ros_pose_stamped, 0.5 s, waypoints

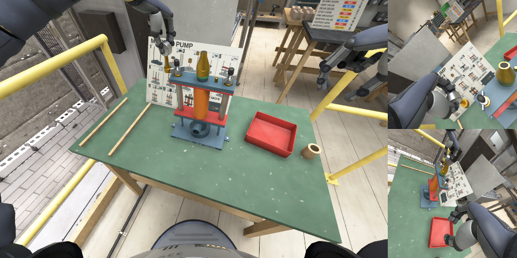R 377 -292 1088, -1 0 -100, 83 56 -1, 31, tips 15 24 124, 24 70 126, 7 70 125, -10 41 66, -21 39 59. L 604 88 1079, 0 -1 -100, -87 50 0, 12, tips 15 -32 124, 23 -60 125, 6 -59 125, -10 -43 56, -22 -42 51. Base. Camera 127 0 1262, 64 0 -77, 0 -100 0
right_pose: {position: {x: 0.3772, y: -0.2917, z: 1.0877}, orientation: {x: -0.470, y: -0.883, z: 0.004, w: 0.003}}
right_gripper: {position: 0.0314}
right_thumb: {thumb_x: 0.0148, thumb_y: 0.0235, thumb_z: 0.1243}
right_index: {index_x: 0.0239, index_y: 0.0700, index_z: 0.1255}
right_middle: {middle_x: 0.0066, middle_y: 0.0698, middle_z: 0.1249}
right_ring: {ring_x: -0.0098, ring_y: 0.0407, ring_z: 0.0663}
right_little: {little_x: -0.0209, little_y: 0.0391, little_z: 0.0595}
left_pose: {position: {x: 0.6044, y: 0.0878, z: 1.0785}, orientation: {x: 0.500, y: -0.866, z: 0.002, w: 0.002}}
left_gripper: {position: 0.0122}
left_thumb: {thumb_x: 0.0147, thumb_y: -0.0324, thumb_z: 0.1240}
left_index: {index_x: 0.0227, index_y: -0.0597, index_z: 0.1252}
left_middle: {middle_x: 0.0059, middle_y: -0.0594, middle_z: 0.1248}
left_ring: {ring_x: -0.0101, ring_y: -0.0432, ring_z: 0.0557}
left_little: {little_x: -0.0220, little_y: -0.0421, little_z: 0.0508}
base: {forward: 0.0000, left: 0.0000, turn_left: 0.000}

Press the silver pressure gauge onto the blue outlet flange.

right_pose: {position: {x: 0.3769, y: -0.2920, z: 1.0878}, orientation: {x: -0.470, y: -0.883, z: 0.003, w: 0.003}}
right_gripper: {position: 0.0317}
right_thumb: {thumb_x: 0.0149, thumb_y: 0.0236, thumb_z: 0.1243}
right_ring: {ring_x: -0.0098, ring_y: 0.0408, ring_z: 0.0665}
right_little: {little_x: -0.0213, little_y: 0.0391, little_z: 0.0590}
left_pose: {position: {x: 0.5922, y: 0.0016, z: 1.1671}, orientation: {x: 0.543, y: -0.840, z: 0.003, w: 0.001}}
left_gripper: {position: 0.0000}
left_thumb: {thumb_x: 0.0173, thumb_y: -0.0593, thumb_z: 0.1130}
left_index: {index_x: 0.0211, index_y: -0.0455, index_z: 0.1200}
left_middle: {middle_x: 0.0053, middle_y: -0.0472, middle_z: 0.1190}
left_ring: {ring_x: -0.0103, ring_y: -0.0427, ring_z: 0.0559}
left_little: {little_x: -0.0216, little_y: -0.0422, little_z: 0.0506}
base: {forward: -0.0001, left: 0.0000, turn_left: 0.000}
